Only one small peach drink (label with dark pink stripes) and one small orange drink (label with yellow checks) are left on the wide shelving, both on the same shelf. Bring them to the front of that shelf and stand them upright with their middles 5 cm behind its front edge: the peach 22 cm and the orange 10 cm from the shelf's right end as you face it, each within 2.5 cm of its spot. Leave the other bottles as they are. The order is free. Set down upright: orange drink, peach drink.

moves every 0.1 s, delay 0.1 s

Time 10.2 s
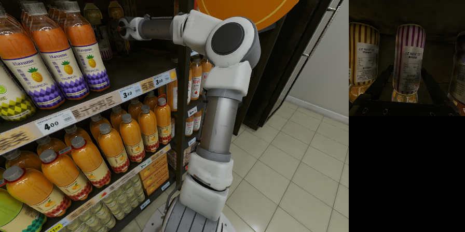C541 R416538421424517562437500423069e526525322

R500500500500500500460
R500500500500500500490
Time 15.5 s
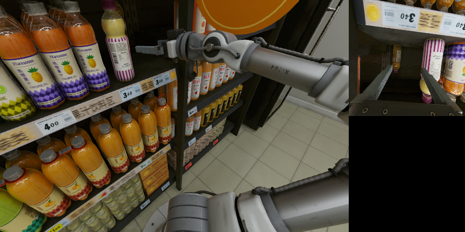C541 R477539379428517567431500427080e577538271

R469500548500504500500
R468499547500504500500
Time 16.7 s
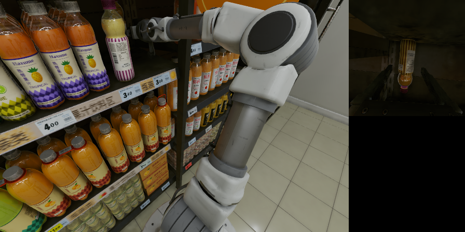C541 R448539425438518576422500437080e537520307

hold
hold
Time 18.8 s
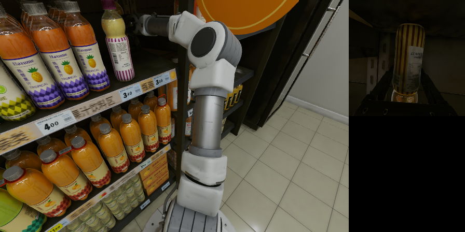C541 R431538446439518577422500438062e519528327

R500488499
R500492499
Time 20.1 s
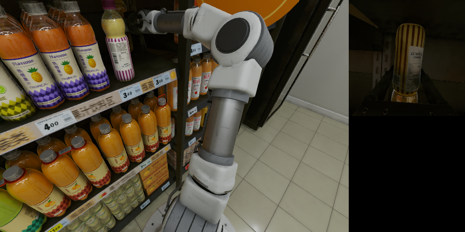C541 R439535433436517575424500435062e528523318

R530500462
R532499462500498500500
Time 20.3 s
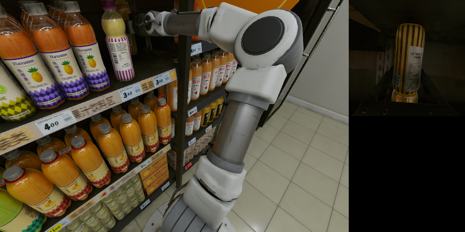C541 R445535425435517574425500434062e537522312

R531498461500498500500
R531499463
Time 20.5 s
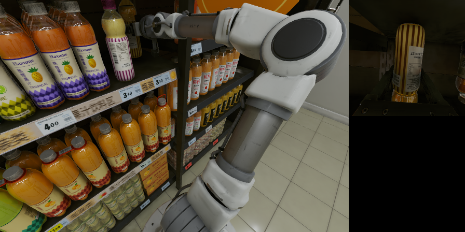C541 R452535417434517573426501433062e545522305

R530499464
R531499463
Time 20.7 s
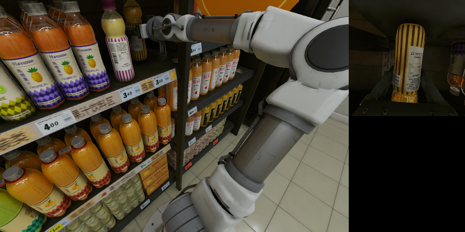C541 R458535409434517573426500433062e552522297

R530499465
R526500468499500500500
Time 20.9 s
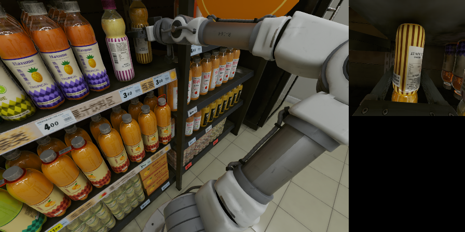C541 R465535401434517573426500433062e558524289

R519503475
R513506483
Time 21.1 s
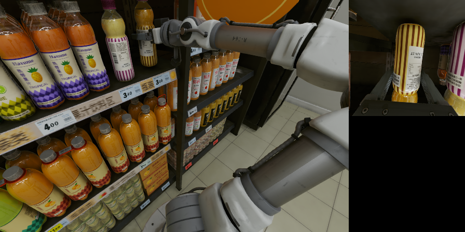C541 R470535395434518573426500433062e563525282

R507507492
R503507496
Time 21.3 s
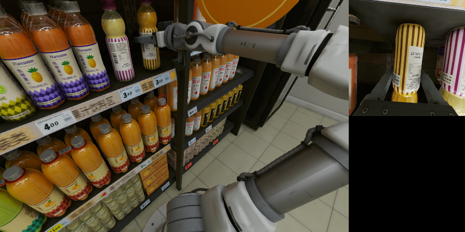C541 R472537392434518573426500433061e565527278

R501504499
R501501500500501500500
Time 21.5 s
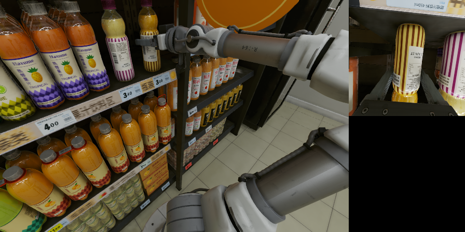C541 R473538392434517573426500433061e567528277

hold
hold
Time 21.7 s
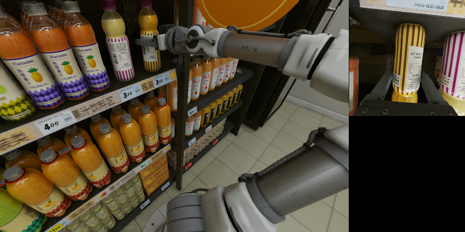C541 R473538392434517573426500433061e566527277

R500499500
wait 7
R500499500500500500518
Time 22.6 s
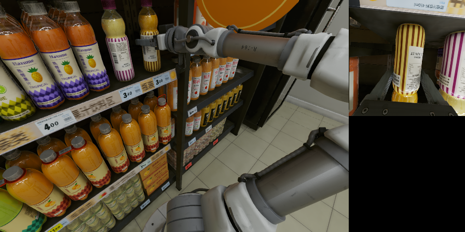C541 R473538392434518573426500433061e566527277

R500500500
hold
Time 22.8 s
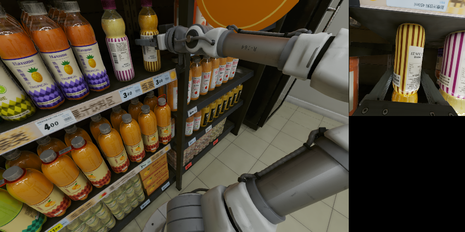C541 R473538392434517573426500433070e566527277

hold
hold
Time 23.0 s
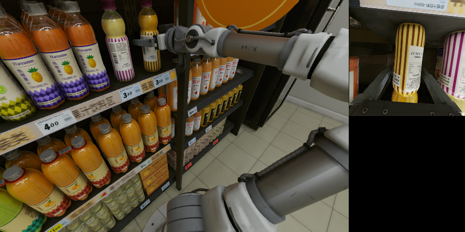C541 R473538392434518573426500433079e566527277

R504500495
R511500488
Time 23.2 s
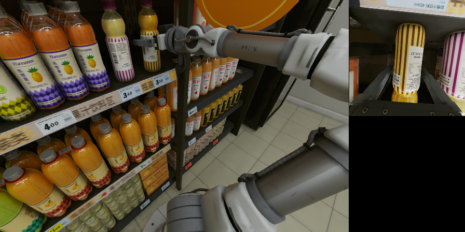C541 R473538392434518573426500433079e566527277

R520499479
R527498471
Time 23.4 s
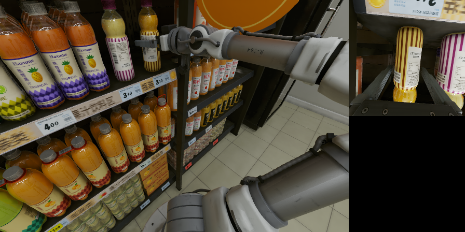C541 R476538389434518573425500433079e568528274

R531497465
R532496464
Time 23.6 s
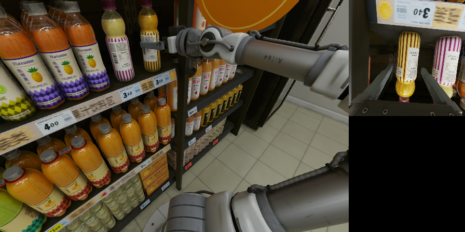C541 R482537382434517573425500433079e572532268

R528497469
R520497477500499500500
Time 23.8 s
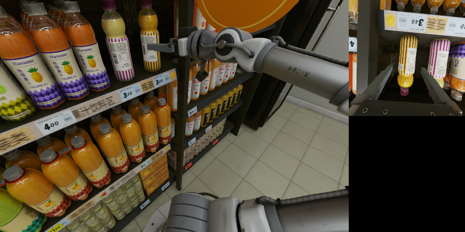C541 R489536374435517574425500434079e576538259

R510499487
R505500495
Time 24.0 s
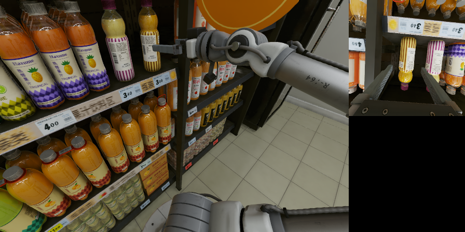C541 R492536370434517573426500433079e579542254

hold
hold
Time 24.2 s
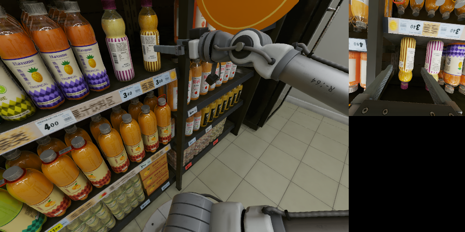C541 R493536369434517573426500433079e580544253

hold
hold
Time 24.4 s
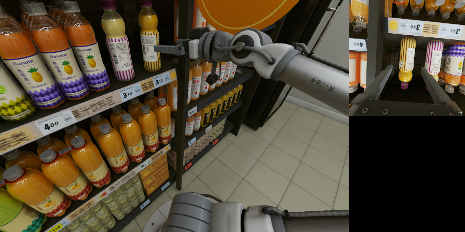C541 R493536369434517573426500433079e580544253

hold
hold
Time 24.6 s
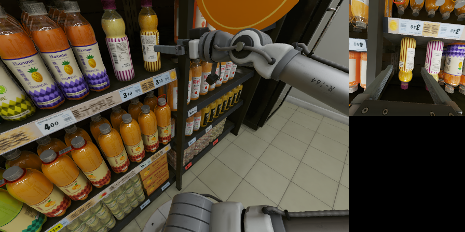C541 R493536369434517573426500433079e580544253

hold
hold
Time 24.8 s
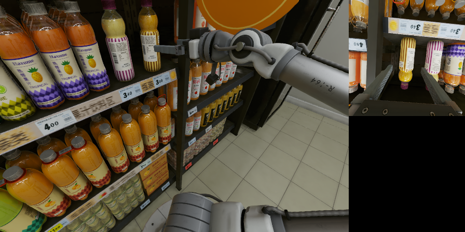C541 R493536370434517573426500433079e580544253

hold
hold
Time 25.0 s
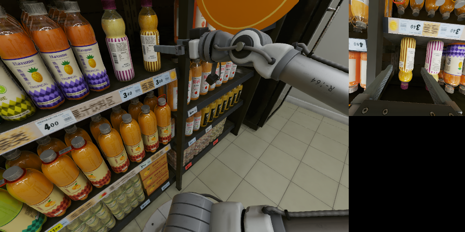C541 R493536370434517573426500433079e580544253

done
